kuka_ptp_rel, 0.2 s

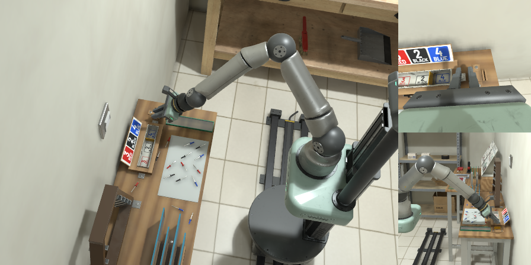R joints 43 48 46 106 60 -20 -87, 698 -79 57, 70 0 -71, 0 -100 0, 16. Torso joints 506. Camera 445 942 1659, 4 -52 -86, -98 -17 6

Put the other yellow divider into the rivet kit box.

PTP_REL {A1 1.19, A2 0.70, A3 -0.35, A4 -0.34, A5 -1.50, A6 0.92, A7 0.10}
